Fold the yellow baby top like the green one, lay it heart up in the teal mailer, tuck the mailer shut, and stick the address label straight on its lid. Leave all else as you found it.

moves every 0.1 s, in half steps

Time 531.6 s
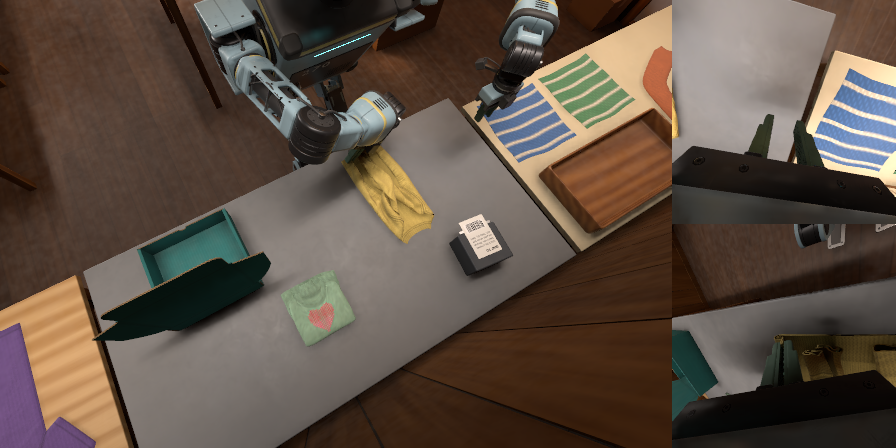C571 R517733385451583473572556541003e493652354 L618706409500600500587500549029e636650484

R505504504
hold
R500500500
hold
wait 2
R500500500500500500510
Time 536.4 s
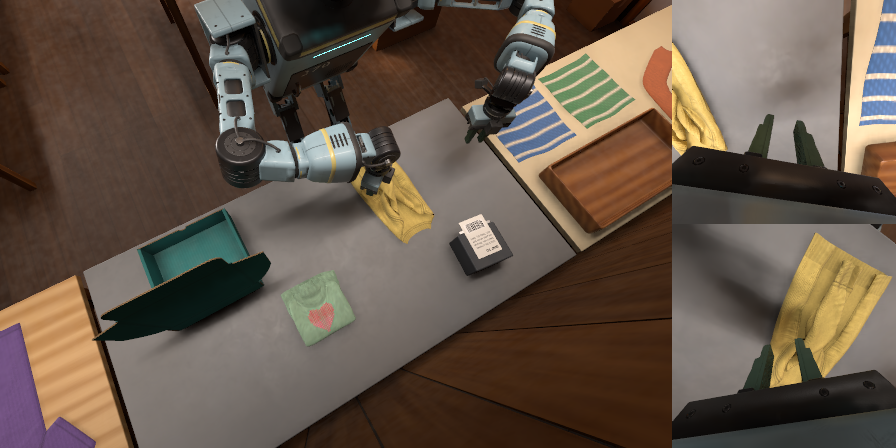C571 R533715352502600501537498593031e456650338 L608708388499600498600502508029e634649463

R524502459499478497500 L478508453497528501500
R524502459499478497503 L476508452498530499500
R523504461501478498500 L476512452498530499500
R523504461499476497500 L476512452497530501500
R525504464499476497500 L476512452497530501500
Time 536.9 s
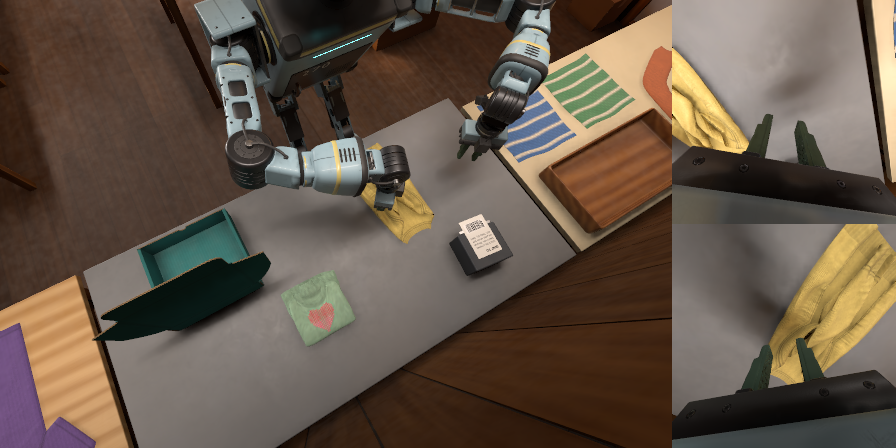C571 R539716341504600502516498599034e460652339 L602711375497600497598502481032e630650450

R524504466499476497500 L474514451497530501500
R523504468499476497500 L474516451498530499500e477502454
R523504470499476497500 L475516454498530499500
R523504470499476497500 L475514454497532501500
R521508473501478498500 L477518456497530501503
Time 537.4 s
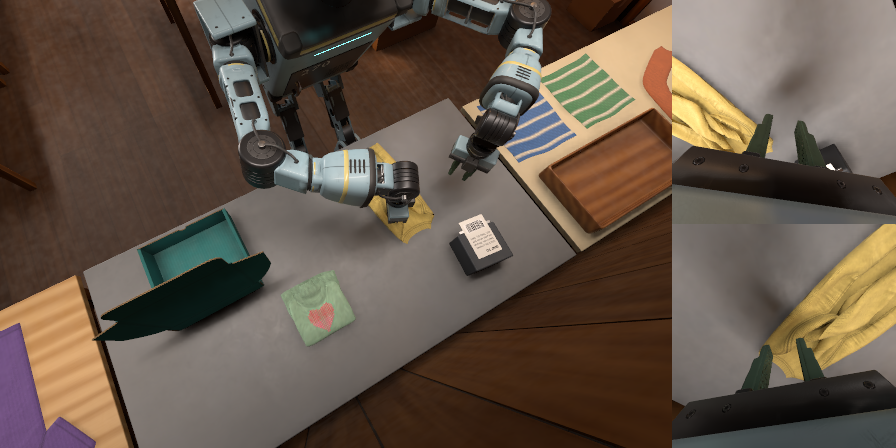C571 R545717333505600503494498600034e466655340 L595715363495600497589503454032e624652437

R521504475499478497500 L477516456498528499500
R520506479499478497500 L477516456498528499500
R519512481499478497500 L476516458498528499500
R517518480498480499500 L478518459498526499500
R516522482498480499500 L479520461498526499500
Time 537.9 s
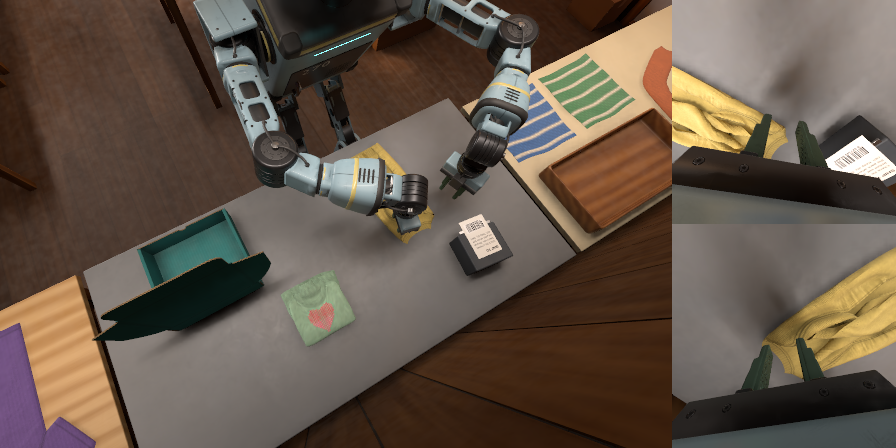C571 R551719327506600504474498596034e472658342 L589719351494600497574502433035e616656426

R514524484498482499500 L480524464498524499500
R513526485498482499500 L482528467496524499500
R513526487498482499500 L483528469496522499500
R512526489498484499500 L482528471498520499500
R509524491498486499500 L484524473498518499500
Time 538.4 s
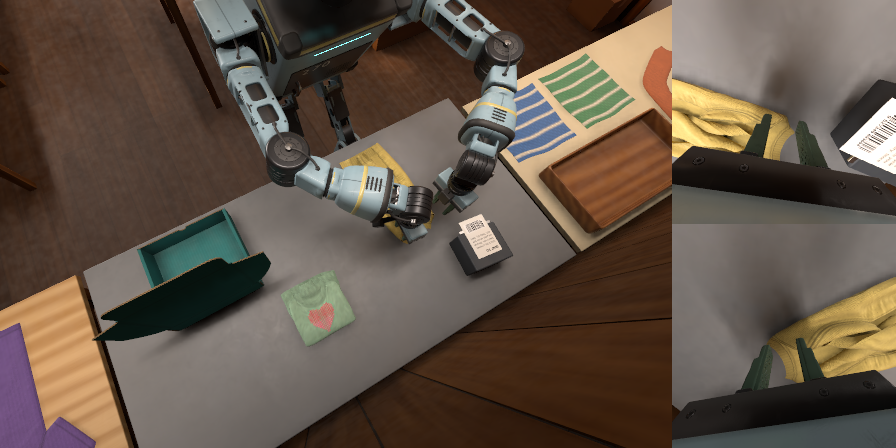C571 R554726323506600503458499591034e478663345 L584726342494600496558501418035e608661418

R507522492498488499500 L487524477498516499500
R504518493500490500500 L489520482499514497500e479506480
R503510497500494500500e506502502 L493512489e485500487
L497502495500502500500
hold
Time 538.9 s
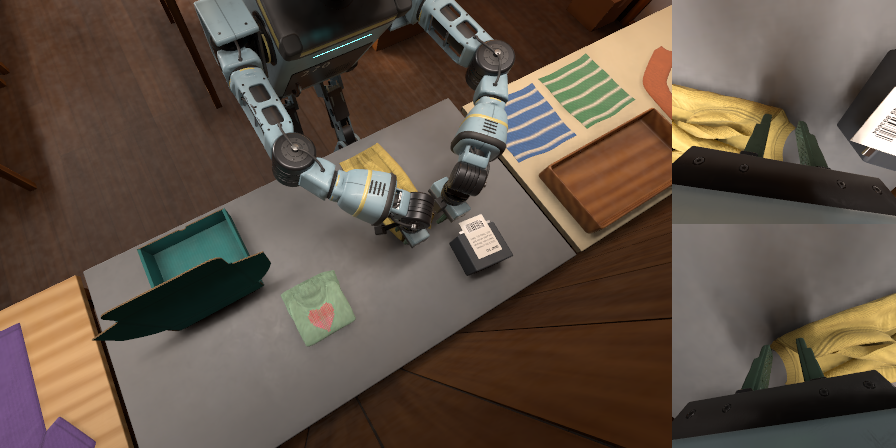C571 R555729321506600503451500587034e480664346 L581730338494600496549500413035e603663414

hold
hold
hold
R500506500 L497506501
R502512501 L495512503
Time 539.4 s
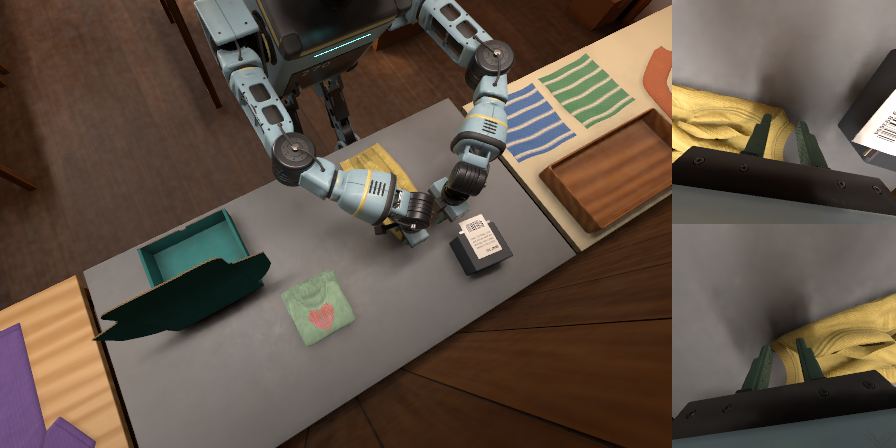C571 R555730322506600503451500587034e480665346 L581731338494600496549500413035e603663414

R501516503501500498500 L491516503500502500500
R501518503 L491516503
R499516502 L491516501
R502514501 L491516501
R502508501
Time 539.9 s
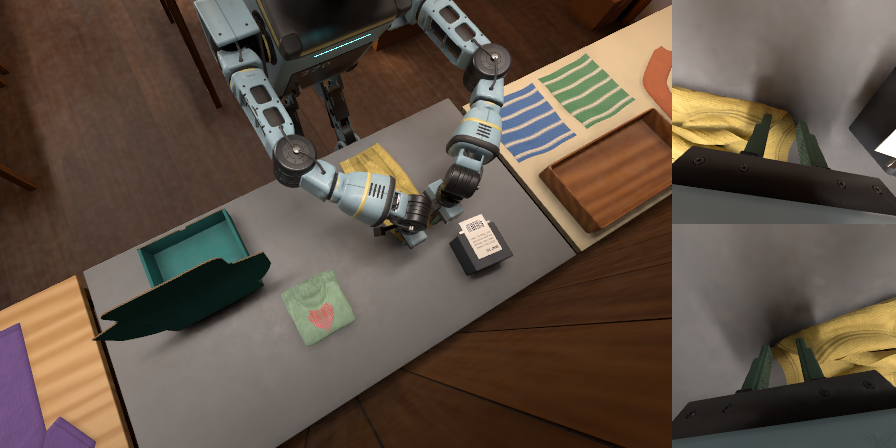C571 R556734322507600504451500587034e481667346 L579736339494600497549500413035e603666414

hold
hold
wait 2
R500502500 L500502500
R500506500 L500506500
R500508500 L500508500
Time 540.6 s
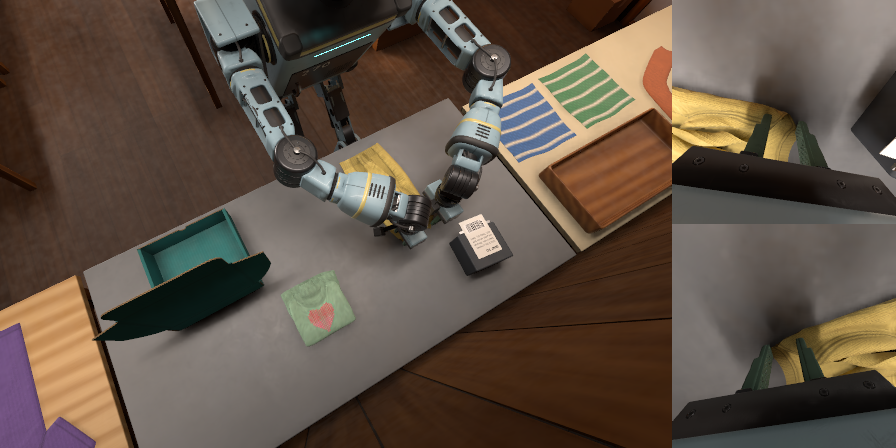C571 R556735322507600504451500587034e481668347 L579736339494600496549500413035e603666414

R500508500 L500508500
R500508500 L500508500
L498508499
L499508497500500500497
hold
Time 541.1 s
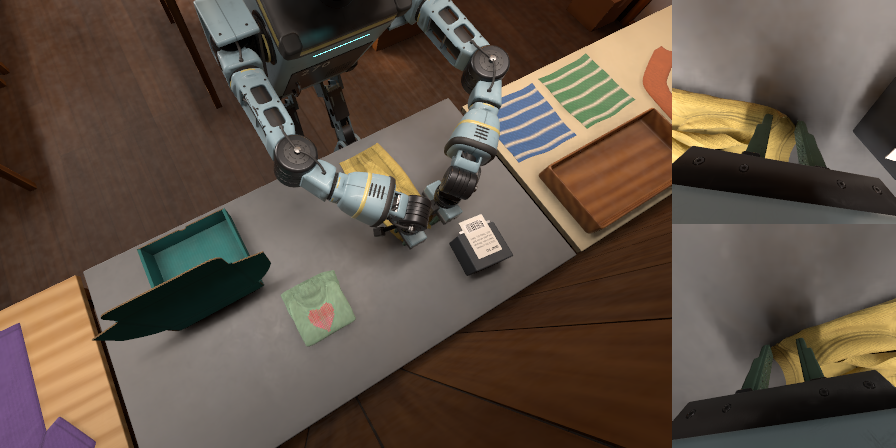C571 R556735322507600504451500587034e481668347 L578737339494600497549500413033e602667414

hold
R502508501500500500494 L500508500500500500496
hold
hold
R501506498
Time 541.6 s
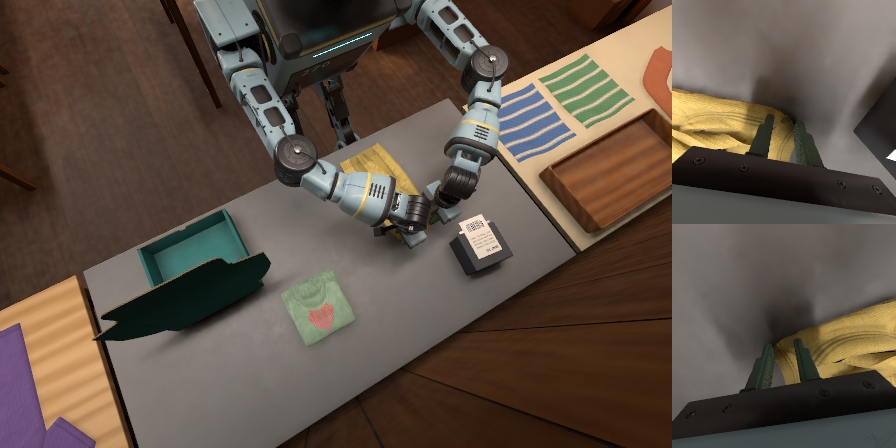C571 R556735322506600504451500587028e481668347 L578737339494600497549500413029e602667414

R501506498500500500495 L501508498500500500495
R501508498
R501508498498500499494 L503508499500500500495
hold
R501506498500500500495 L503508499498500499494
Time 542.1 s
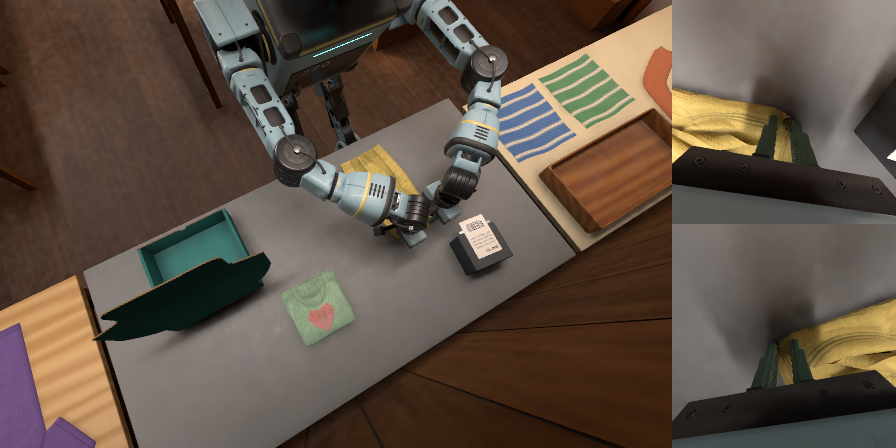C571 R556735322506600504451500587014e481668347 L578737339494600497548500413014e602667414

hold
R501508498500498500496 L503508499500500500496
hold
R501508498498500499495 L501508498500500500495
R501508498498500499495 L503508499500500500495
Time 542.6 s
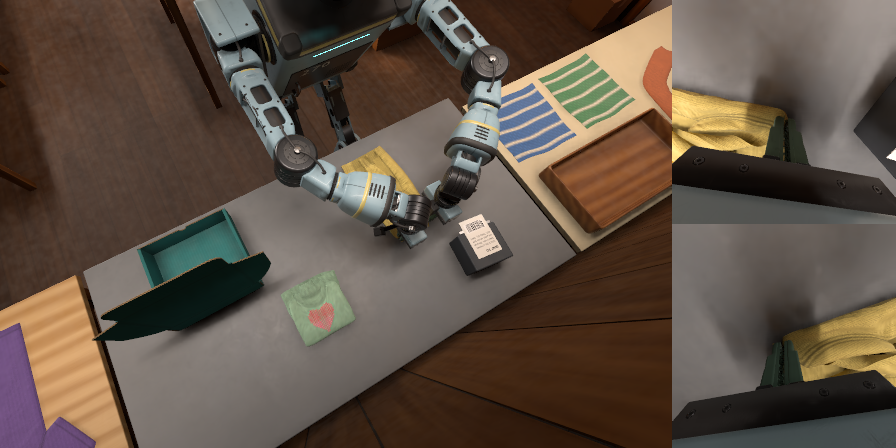C571 R556735322507600503451500587004e481668347 L578737339494600497548500412004e602667414

R501508498500500500500
hold
hold
L502508501500500500490
hold
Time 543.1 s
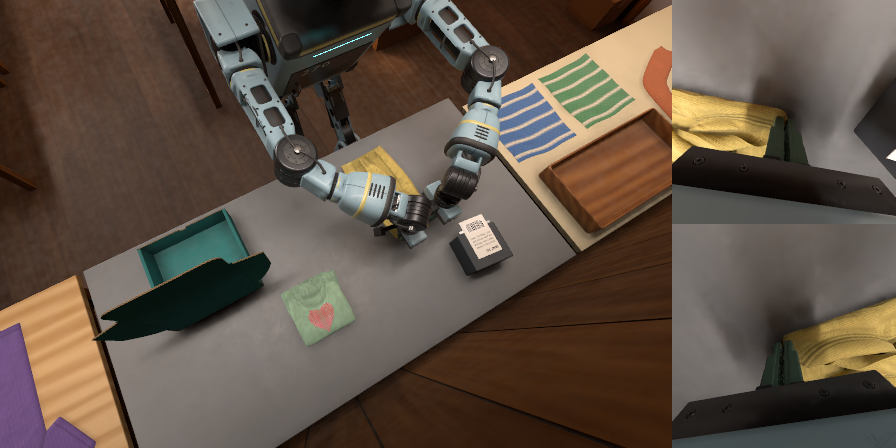C571 R556735322506600504451500587004e481668347 L578737339493600497548500412004e602667414

L503510499
hold
L503508499
hold
hold
hold
R501506498
hold
R501508498
hold
hold
hold
L502510501
hold
hold
L503508499
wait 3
L502510501
hold
hold
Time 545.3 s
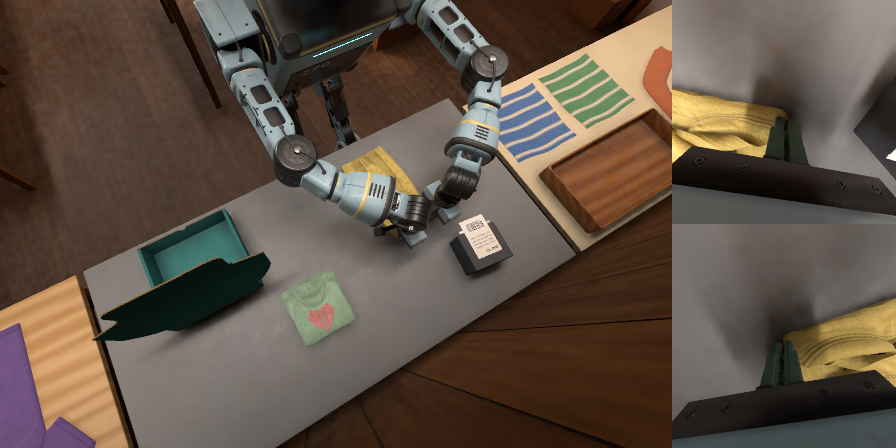C571 R556735322506600504451500587004e481668347 L578737339494600496548500412004e602667414

hold
L502508501
hold
hold
L503510499
hold
hold
hold
L502508501
hold
hold
L502510501
hold
hold
hold
L502508501
hold
hold
L502510501
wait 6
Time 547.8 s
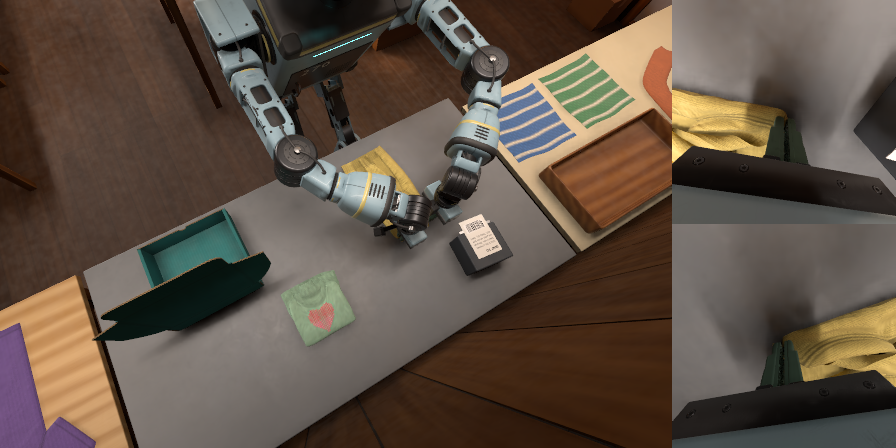C571 R556735322506600504451500587004e481668347 L578737339493600496548500412004e602667414

R498500499 L499502502
R497492503499500497500 L499494504498498499500
R494486504 L498486506
R494480506497502497500 L497480508496500499500
R495476509 L496478507
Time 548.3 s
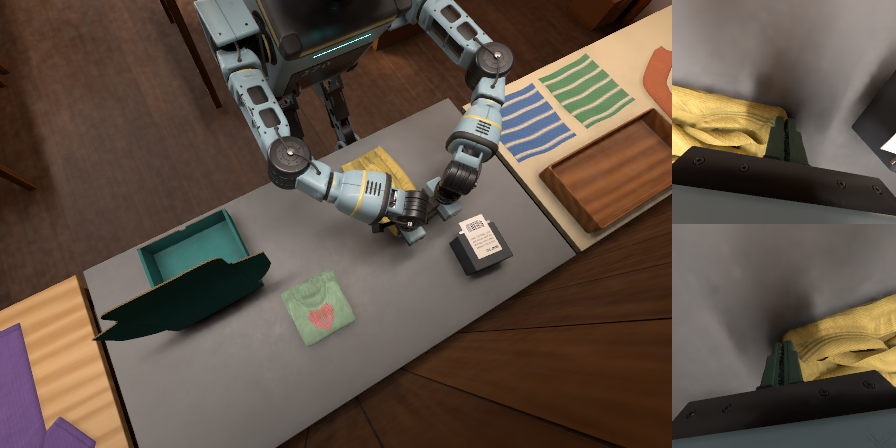C571 R555732324508600502452502587003e478667345 L578734340494600494549498413004e604666415

R493476508499500497500 L495476509498500499500
R492476510499500497500 L495476509497498501500
R492476510497500497500 L494476511496498501500
R492474512 L492476512496500501500
R491476514499500497500 L492476512496500499500
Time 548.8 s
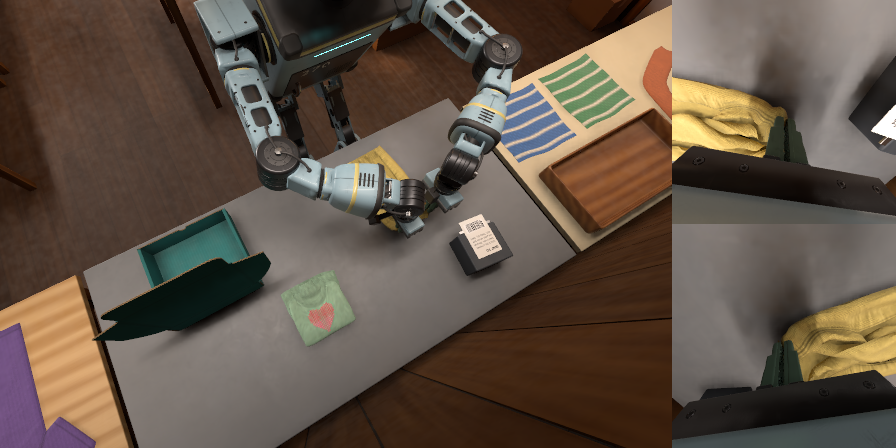C571 R553725327511599500452505587003e472663342 L576727343494599491550495413004e608662418

R491476516499500497500 L491478514496500499500
R489478515497502497500 L491478516496500499500
R488478517495502496500e473478491 L491478516494500498500
R487476519494500494500 L488478517494498498500e516478516
R485476520493500496500 L487478519492498497500
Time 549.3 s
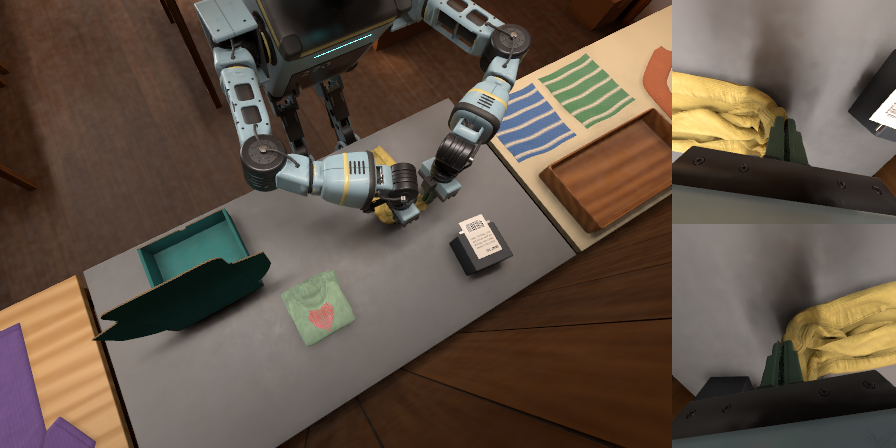C571 R550719331515599495452511587003e466658340 L573722347496599486550490414004e612658422

R484476522493500496500 L487476521492500497500
R485476527493500496500 L484476524492500497500
R483476526493502496500 L483476526492498497500
R482478528493502496500 L482478528493498496500
R482480530494502494500 L482480528491500495500
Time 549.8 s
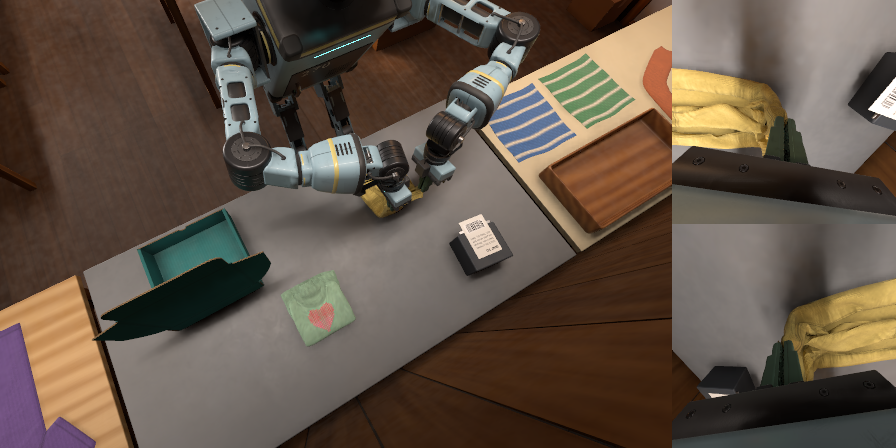C571 R545713338519597488454519587003e459654338 L569715354500598479550481416004e616654426

R482482530494500494500e480482497 L480484527491500497500
R481486532493500496500e482482498 L480486527492500497500
R481488532493502496500e482484498 L482488530493498496500e505484510
R479492531493502496500 L482492530491498495500
R480496529491500495500 L480496527491500497500
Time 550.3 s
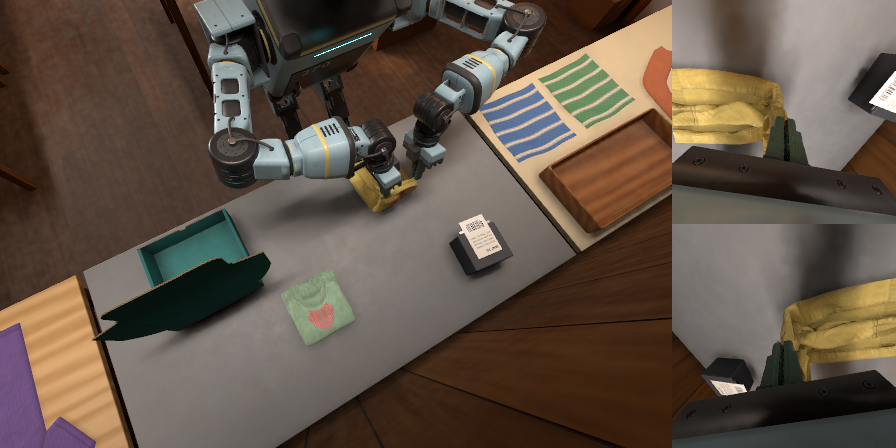C571 R540710346524595481456528585003e453649338 L564712361504595470550472418004e618650429

R480504529493500496500 L482506530491500495500
R482504530491502495500 L482506530491498495500
R479508531491502495500 L480506529491498495500
R479510531491502495500 L480508529491500495500
R479512531491500495500 L480512529491500495500
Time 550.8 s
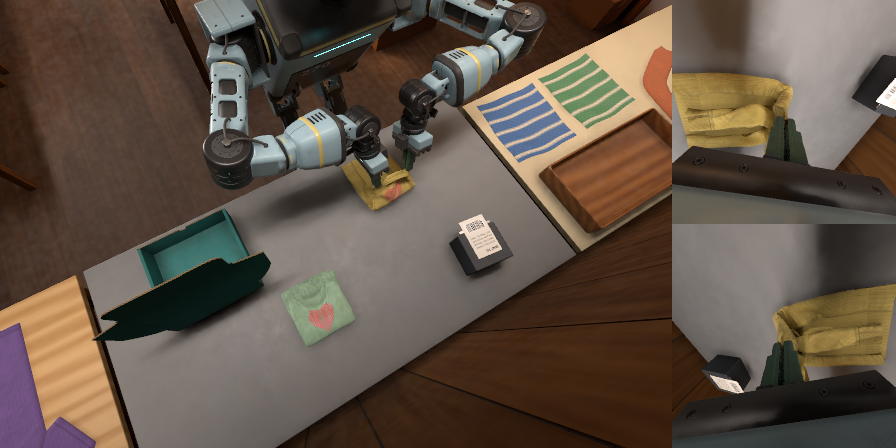C571 R535712354528592473459537583003e450650337 L559714369509592462549463421004e619651430

R481514532491500495500e500500500 L482514530491498495500e496498494
R482514530493502496500 L482514530491498495500e497500495
R482514528493502496500 L483512526491500495500
R482516528491502495500 L484514524491498495500
R483518526491500497500 L486516523493498496500
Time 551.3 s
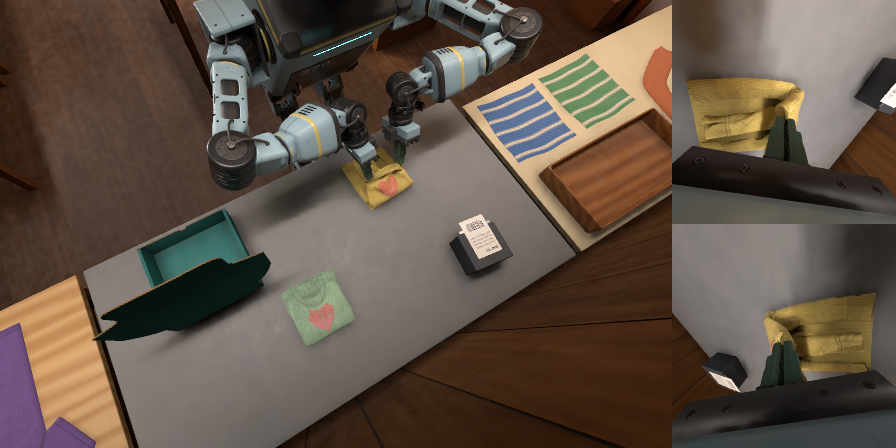C571 R530716362532588465462546580003e451651337 L554718376514588455549454426004e618652428

R484516522492500497500 L486514523493500496500
R487518521493502496500 L487516521493500496500
R487518519493502496500 L487518519493498496500
R487518519493502496500 L490518518493498496500
R488520517493502496500 L491520516493500496500
